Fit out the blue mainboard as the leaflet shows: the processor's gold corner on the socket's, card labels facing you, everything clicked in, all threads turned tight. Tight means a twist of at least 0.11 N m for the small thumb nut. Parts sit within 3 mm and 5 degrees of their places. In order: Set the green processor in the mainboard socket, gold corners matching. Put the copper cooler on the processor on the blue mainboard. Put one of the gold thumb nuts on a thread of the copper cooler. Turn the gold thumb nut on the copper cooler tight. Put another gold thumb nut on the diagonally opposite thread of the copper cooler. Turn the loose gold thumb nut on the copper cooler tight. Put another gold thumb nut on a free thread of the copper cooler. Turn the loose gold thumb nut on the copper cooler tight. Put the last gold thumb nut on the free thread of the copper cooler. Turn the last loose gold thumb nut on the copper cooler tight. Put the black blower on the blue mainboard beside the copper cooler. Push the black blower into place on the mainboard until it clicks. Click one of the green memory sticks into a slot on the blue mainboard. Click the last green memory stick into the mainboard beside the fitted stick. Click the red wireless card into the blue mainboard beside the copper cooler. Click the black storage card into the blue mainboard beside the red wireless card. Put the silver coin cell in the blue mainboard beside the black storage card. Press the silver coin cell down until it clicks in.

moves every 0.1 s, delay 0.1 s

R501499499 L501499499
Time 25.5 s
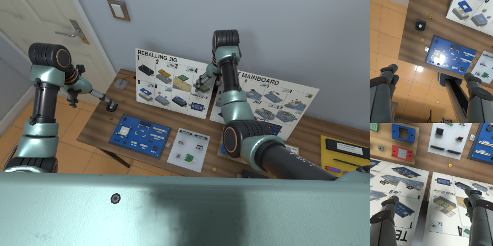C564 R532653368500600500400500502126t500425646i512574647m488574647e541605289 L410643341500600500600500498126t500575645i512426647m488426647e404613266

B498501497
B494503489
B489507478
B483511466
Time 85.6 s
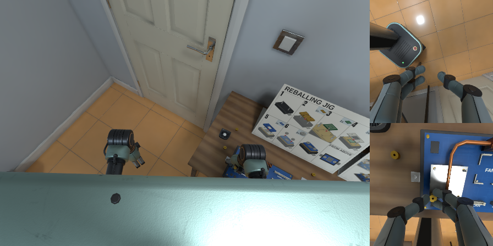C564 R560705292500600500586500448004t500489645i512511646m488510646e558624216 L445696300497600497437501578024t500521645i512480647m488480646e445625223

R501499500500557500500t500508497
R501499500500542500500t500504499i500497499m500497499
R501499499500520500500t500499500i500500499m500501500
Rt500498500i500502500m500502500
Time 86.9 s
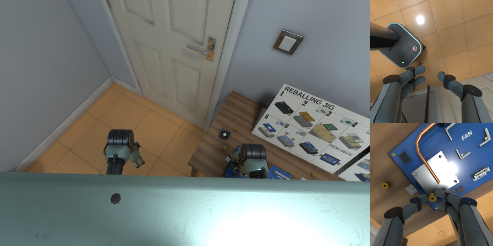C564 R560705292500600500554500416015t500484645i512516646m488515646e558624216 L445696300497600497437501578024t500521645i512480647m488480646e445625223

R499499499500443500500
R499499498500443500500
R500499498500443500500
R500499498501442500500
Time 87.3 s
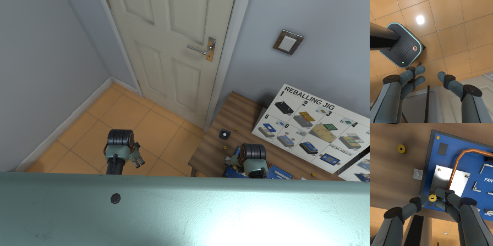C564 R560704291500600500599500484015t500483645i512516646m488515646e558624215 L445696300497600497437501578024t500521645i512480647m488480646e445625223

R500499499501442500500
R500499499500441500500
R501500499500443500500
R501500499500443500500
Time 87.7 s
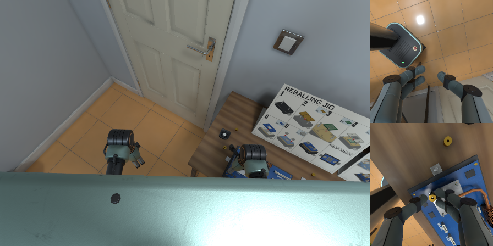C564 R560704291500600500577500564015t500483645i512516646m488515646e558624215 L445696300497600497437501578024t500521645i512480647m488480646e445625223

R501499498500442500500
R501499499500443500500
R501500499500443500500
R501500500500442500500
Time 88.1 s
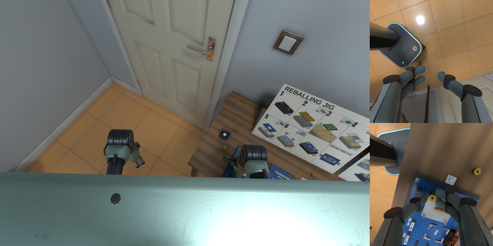C564 R560704291500600500502500600015t500483645i512516646m488515646e558624215 L445696300497600497437501578024t500521645i512480647m488480646e445625223

R501499500500443500500
R501499500500442500500
R501499500500442500500
R501499500500443500500
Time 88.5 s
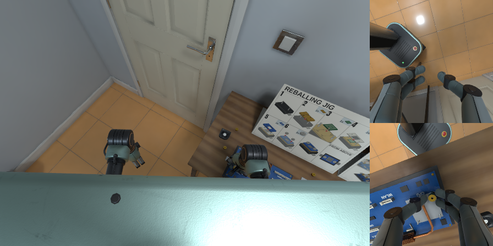C564 R561704291500600500426500567015t500483645i512516646m488515646e559624215 L445696300497600497437501578024t500521645i512480647m488480646e445625223

R501499501500443500500
R500500501500442500500
R499500500500442500500
R499500500500442500500
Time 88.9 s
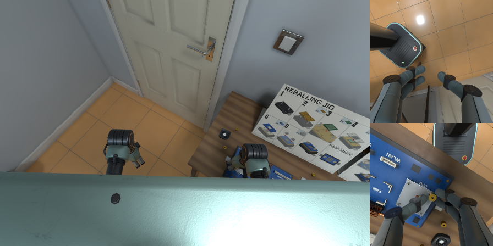C564 R561704292500600499401500488015t500483645i512516646m488515646e559624216 L445696300497600497437501578024t500521645i512480647m488480646e445625223

R500500500500443500500
R499501500500443500500
R499501500500443500500
R499500500501452500500
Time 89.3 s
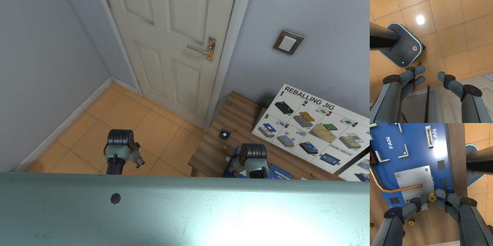C564 R560705292500600499444499417015t500483645i512516646m488515646e559624216 L445696300497600497437501578024t500521645i512480647m488480646e445625223

R500500500501473500500
R500500499
R500500499500499500500
hold
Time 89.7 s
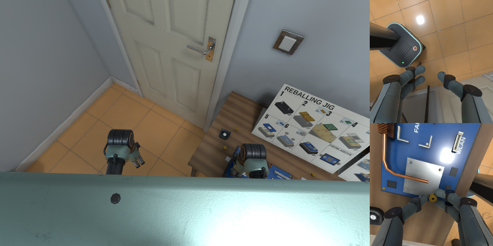C564 R560705292500600500475500403015t500483645i512516646m488515646e558624216 L445696300497600497437501578024t500521645i512480647m488480646e445625223

R500499499
Rt500505500i500495500m500496500
hold
Rt500505500m500496500
Rt500499500i500499500m500496500
Rt500499500i500501500m500495500
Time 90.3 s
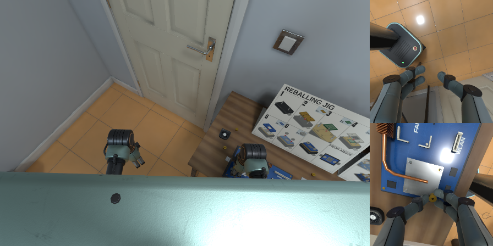C564 R560705292500600500475500403008t500487646i512513647m488512646e558624216 L445696300497600497437501578024t500521645i512480647m488480646e445625223

Rm500495500
Rm500494500
Rt500501500i500499500m500496500
Rt500504498i500496499m500497498
Rt500508497i500494498m500495497
R501500500500509500500t500506497i500495498
R501499499500531500500t500506498
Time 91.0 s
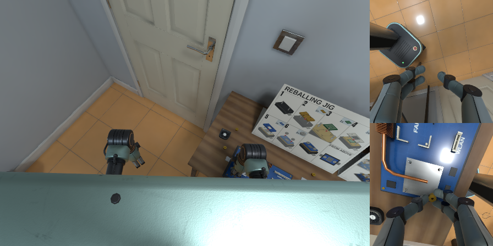C564 R560705292500600500475500403006t500487645i512512647m488509647e559624216 L445696300497600497437501578024t500521645i512480647m488480646e445625223

R501499499500549500500m500494497
R501499499500556500500t500506498
R501499498500557500500t500507497i500495498m500493497
R501499498500558500500t500508497i500494498
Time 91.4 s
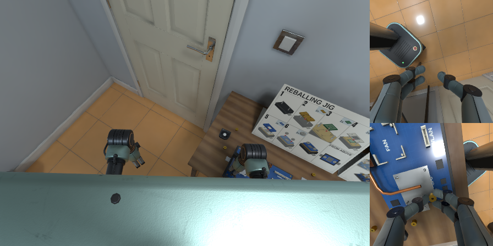C564 R561705292500600500424500435005t500488645i512511646m488509647e559624216 L445696300497600497437501578024t500521645i512480647m488480646e445625223

R500499498500557500500m500492497
R500499498500557500500
R500499498500557500500
R499499498500558500500
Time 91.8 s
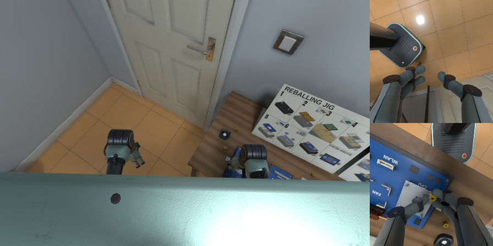C564 R561705291500600500401500514004t500488645i512511646m488508646e559624215 L445696300497600497437501578024t500521645i512480647m488480646e445625223

R499499498500559500500
R499499498500558500500
R499499499500557500500
R498499499500558500500
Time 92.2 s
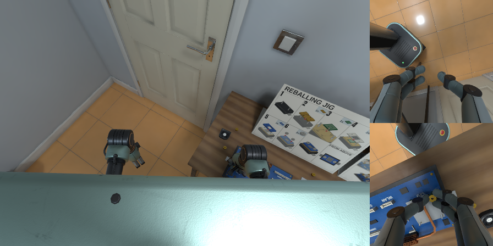C564 R561705291500600500446500584004t500488645i512511646m488508647e559624215 L445696300497600497437501578024t500521645i512480647m488480646e445625223

R498499499501559500500
R498499499501558500500
R498499500500557500500
R498499500500557500500
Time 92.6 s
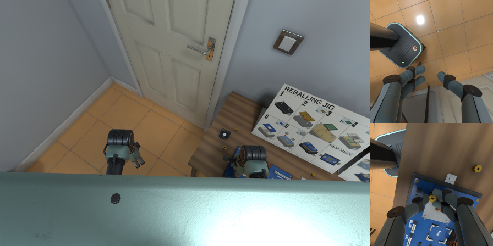C564 R560705291500600500529500596004t500488645i512511646m488508647e558624215 L445696300497600497437501578024t500521645i512480647m488480646e445625223

R499499501500558500500
R499499501500557500500
R499499501500558500500
R499499501501558500500
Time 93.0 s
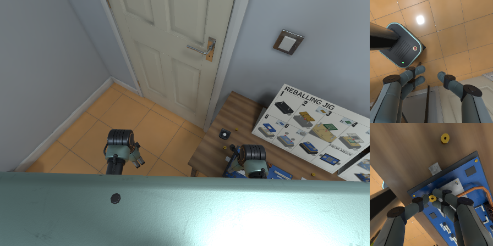C564 R560705291500600500591500542004t500488645i512511646m488508647e558624215 L445696300497600497437501578024t500521645i512480647m488480646e445625223

R500499501501558500500
R500499501500557500500
R500499501500558500500
R501499501500558500500
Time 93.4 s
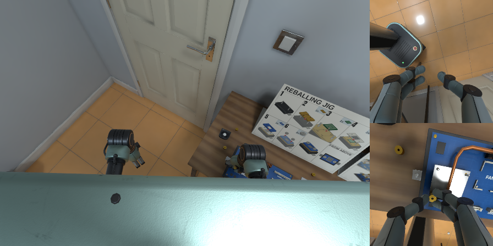C564 R560705292500600500591500459004t500488645i512511646m488508647e558624216 L445696300497600497437501578024t500521645i512480647m488480646e445625223

R501499501500558500500
R501499500500553500500t500506497i500496498m500495498
R501499500500535500500t500502499i500499499m500498499
Rt500499500i500501500m500501500
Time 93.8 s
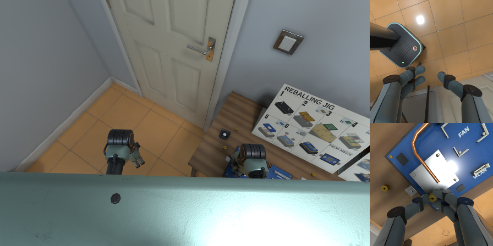C564 R560705292500600500531500405005t500488645i512511646m488508647e558624216 L445696300497600497437501578024t500521645i512480647m488480646e445625223

Rt500498500i500502500m500502500
Rt500496500i500503500m500503500
Rt500496500i500503500m500503500
Rt500498500
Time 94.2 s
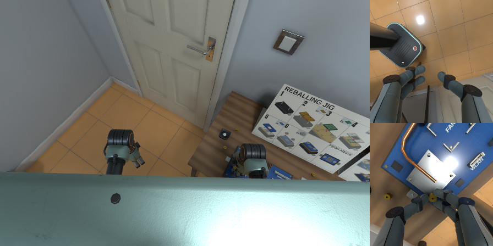C564 R560705292500600500520500402010t500486645i512513646m488511647e558624216 L445696300497600497437501578024t500521645i512480647m488480646e445625223

Ri500501500
R500500499500496500500m500503500
R499498499500477500500
R499497499500455500500i500501500
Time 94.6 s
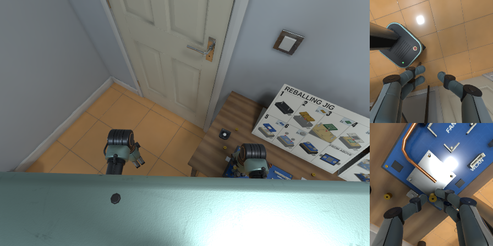C564 R560705292500600500522500403014t500483645i512515646m488514647e558624216 L445696300497600497437501578024t500521645i512480647m488480646e445625223

R499498498500445500500
R499499498500442500500
R499499499500443500500
R499499499500443500500
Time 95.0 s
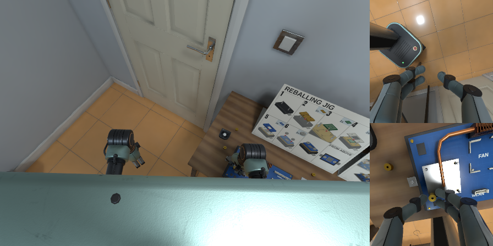C564 R560705292500600500583500444015t500483645i512516646m488516647e558624216 L445696300497600497437501578024t500521645i512480647m488480646e445625223

R500499498500442500500
R500499498500442500500
R500499498500443500500
R500499498500442501500
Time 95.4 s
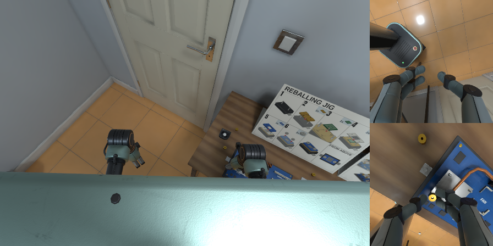C564 R560705291501600500597499525015t500483645i512516646m488516647e557624215 L445696300497600497437501578024t500521645i512480647m488480646e445625223

R501500499500443501500
R501500499500442500500
R501499499500442500500
R501499499500443500500
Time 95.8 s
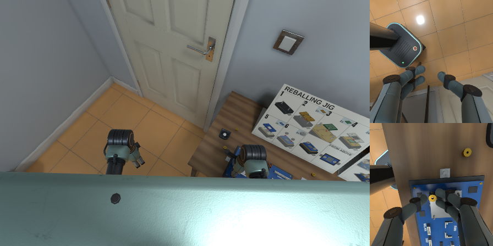C564 R560705291500600500544500590015t500483645i512516646m488516647e558624215 L445696300497600497437501578024t500521645i512480647m488480646e445625223

R502499500500444500500
R502499500500442500500
R501499500500442500500
R501500500500442500500
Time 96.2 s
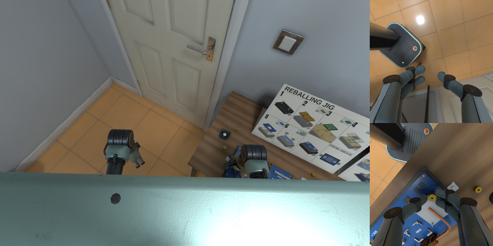C564 R561704291500600500462500593015t500483645i512516646m488516647e559624215 L445696300497600497437501578024t500521645i512480647m488480646e445625223

R501500500500443500500
R501499500500443500500
R500499501500442500500
R500499501500442500500
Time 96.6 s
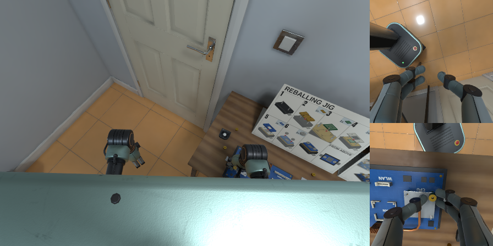C564 R561705291500600500405500532015t500483645i512516646m488516647e559624215 L445696300497600497437501578024t500521645i512480647m488480646e445625223

R499500500500443500500
R499500500500442500500
R499501500500443500500
R499501500500442500500
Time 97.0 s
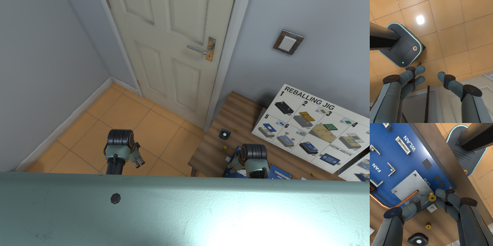C564 R561705292500600500413500450015t500483645i512516646m488516647e559624216 L445696300497600497437501578024t500521645i512480647m488480646e445625223

R499501500500444500500
R500500500500460500500
R500500499500482500500
R500500499500496500500
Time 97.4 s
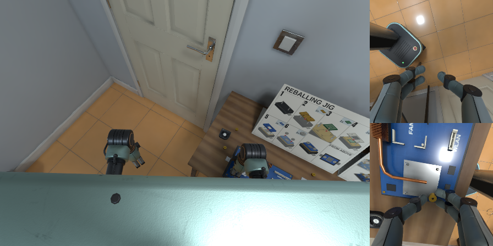C564 R560705292500600500472500404015t500483645i512516646m488516647e558624216 L445696300497600497437501578024t500521645i512480647m488480646e445625223

hold
Rt500501500i500499500m500497499
Rt500504500i500495500m500494499
hold
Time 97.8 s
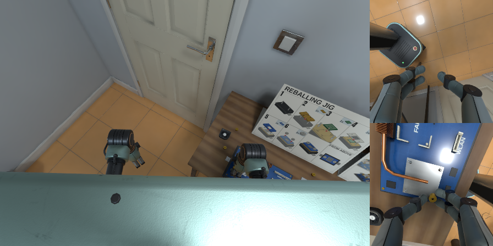C564 R560705292500600500475500403014t500484645i512516646m488515647e558624216 L445696300497600497437501578024t500521645i512480647m488480646e445625223

Rt500504500i500495500m500495500
Rt500502500i500499500m500501500
Rt500503499i500498499m500498499
Rt500506497i500495498m500495498
Rt500509496i500493497m500492497
R500499499500501500500
R500499499500517500500i500493498
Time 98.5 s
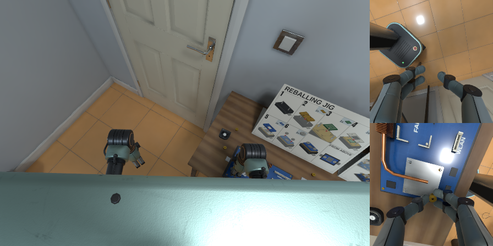C564 R560705292500600500475500403006t500488645i512511646m488510646e558624216 L445696300497600497437501578024t500521645i512480647m488480646e445625223

R501499499500540500500t500508497
R501499498500554500500
R501499498500557500500t500507497i500495498m500495498
R500499498500558500500t500508497i500494498m500494498
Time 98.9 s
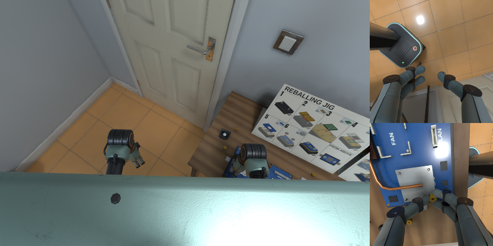C564 R561705292500600500433500426005t500488645i512510646m488509646e559624216 L445696300497600497437501578024t500521645i512480647m488480646e445625223

R500499498500558500500
R500499498500558500500t500509497
R500499498500558500500t500509496i500494497
R499499498500558500500
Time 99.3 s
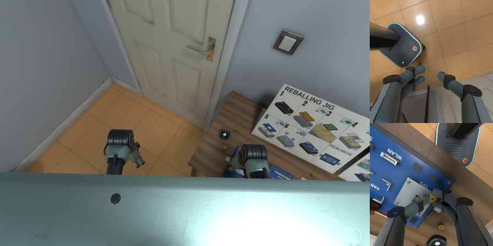C564 R561705291500600500400500502005t500488645i512510646m488509646e559624216 L445696300497600497437501578024t500521645i512480647m488480646e445625223

R499499499500557500500
R499499499500557500500
R498499499500557500500
R498499499500558500500
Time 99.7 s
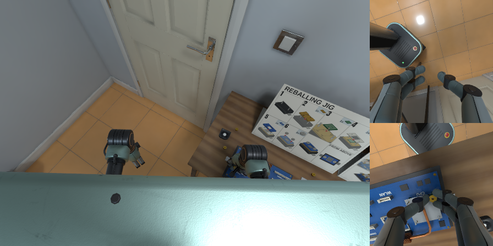C564 R561705291500600500436500577004t500488645i512510646m488509646e559624215 L445696300497600497437501578024t500521645i512480647m488480646e445625223

R498499500500557500500
R499499500500557500500
R499499500500558500500
R499499500500559499500
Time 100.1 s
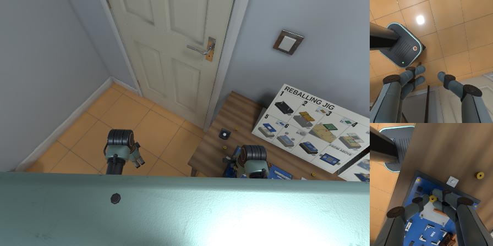C564 R560705291499600500515500599005t500488645i512510646m488509646e558624215 L445696300497600497437501578024t500521645i512480647m488480646e445625223

R499499501500558499500
R499499501501557500500
R500499501501556500500
R500499501500557500500
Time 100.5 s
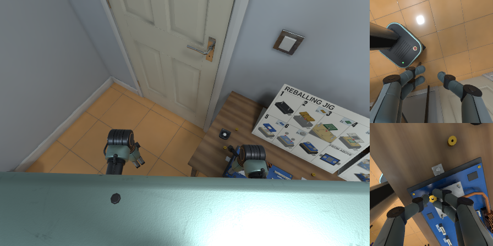C564 R560705291500600500585500552005t500488645i512510646m488509646e558624215 L445696300497600497437501578024t500521645i512480647m488480646e445625223

R500499501500558500500
R500499501500558500500
R501499501500558500500
R501499500500558500500
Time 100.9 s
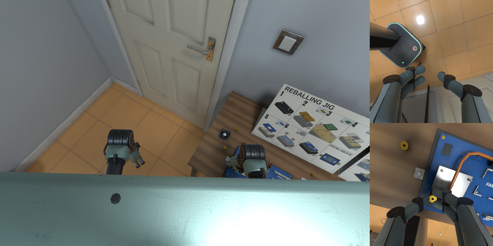C564 R560705292500600500596500471005t500488645i512510646m488509646e558624216 L445696300497600497437501578024t500521645i512480647m488480646e445625223

R501499500500558500500
R501499500500558500500
R501499500500546500500t500508497i500495498m500495498
R501499499500525500500t500503498i500499499m500499499
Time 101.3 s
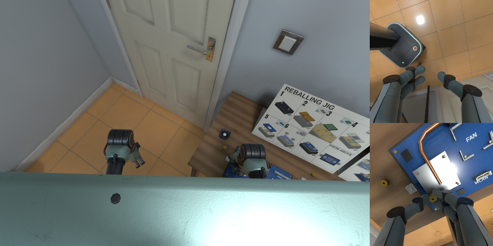C564 R560706292500600500541500409004t500488645i512510646m488509646e558624216 L445696300497600497437501578024t500521645i512480647m488480646e445625223

R500499499t500496500i500504500m500505500
Rt500494501i500506501m500507501
Rt500494501i500506501m500507501
Ri500505501
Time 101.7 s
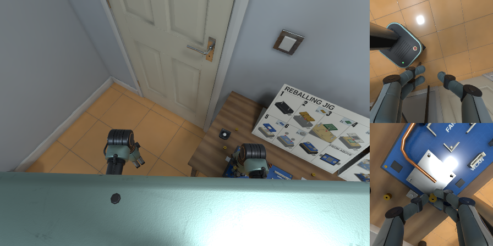C564 R560705292500600500520500402011t500485645i512514646m488513646e558624216 L445696300497600497437501578024t500521645i512480647m488480646e445625223

Rt500499500m500502500
hold
R500499499500490500500
R499498499500467500500
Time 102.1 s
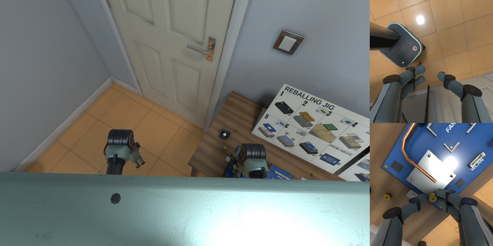C564 R560705292500600500522500402018t500482646i512517647m488517647e558624216 L445696300497600497437501578024t500521645i512480647m488480646e445625223

R499497499500449500500
R499498498501443500500i500499500
R499499498501443500500
R499499498500442500500
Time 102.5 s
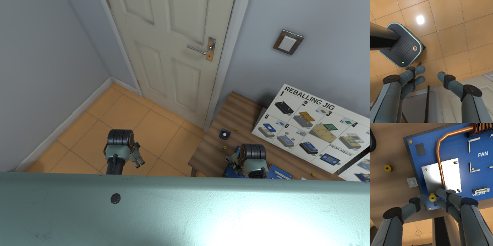C564 R560705292500600500581500441019t500482645i512518647m488517647e558624216 L445696300497600497437501578024t500521645i512480647m488480646e445625223

R500499499500441500500
R500499499500442500500
R500499498500442500500
R500499498500441500500
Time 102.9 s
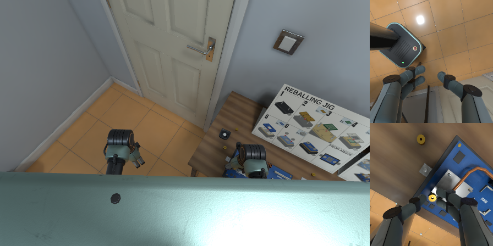C564 R560705291500600500597500523018t500482645i512517647m488517647e558624215 L445696300497600497437501578024t500521645i512480647m488480646e445625223

R501500499500441500500
R501500499500443500500
R501499499500443500500
R501499499500442500500
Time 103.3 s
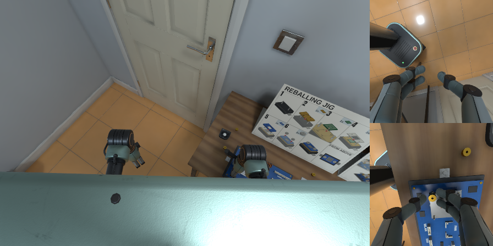C564 R560705291500600500545500589018t500482645i512517647m488517647e558624215 L445696300497600497437501578024t500521645i512480647m488480646e445625223

R501499499500442500500
R501499499500442500500
R501499500500443500500
R501500500500443500500
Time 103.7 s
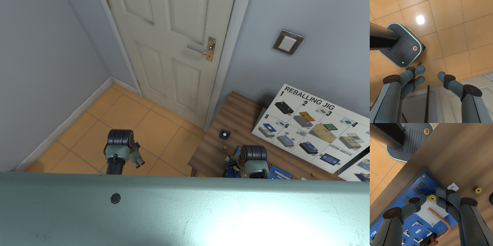C564 R560705291500600500462500593018t500482645i512517647m488517647e558624215 L445696300497600497437501578024t500521645i512480647m488480646e445625223

R501500500500442500500
R501499501500441500500
R501499501500442500500
R500500500500443500500
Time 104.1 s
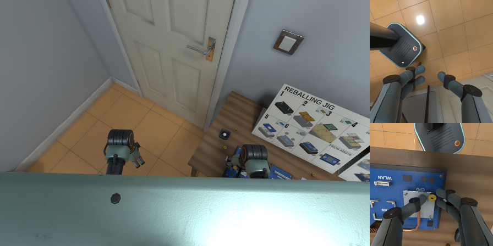C564 R561705292500600500405500531018t500482645i512517647m488517647e559624215 L445696300497600497437501578024t500521645i512480647m488480646e445625223

R499500501500443500500
R497500502500441500500
R497501502500441500500
R498501500500443500500
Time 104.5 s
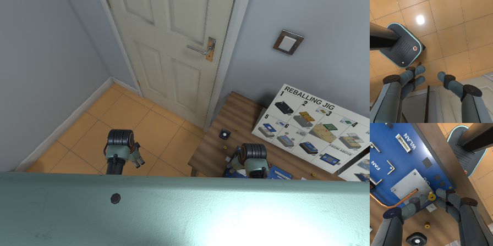C564 R560705292500600500414500449018t500482645i512517647m488517647e559624216 L445696300497600497437501578024t500521645i512480647m488480646e445625223

R498501499500453500500
R499500499500476500500
hold
R500500499
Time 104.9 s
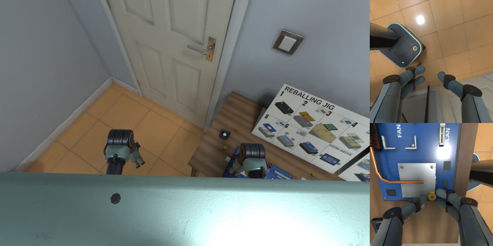C564 R560705292500600499453499412018t500482645i512517647m488517647e558624217 L445696300497600497437501578024t500521645i512480647m488480646e445625223

hold
Rt500505500i500494500m500494500
hold
Rt500505500i500494500m500494500
Rt500505500i500499499m500494499
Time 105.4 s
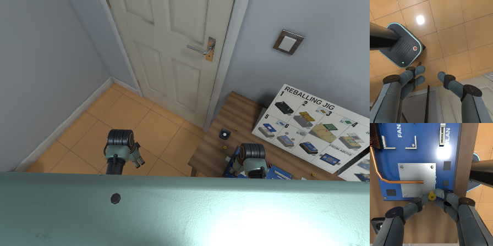C564 R560705292500600499452500412010t500486645i512514647m488513647e558624216 L445696300497600497437501578024t500521645i512480647m488480646e445625223

Rt500499500m500494500
Rt500499500m500495500
Rm500495500
Rt500507498i500495498m500497498
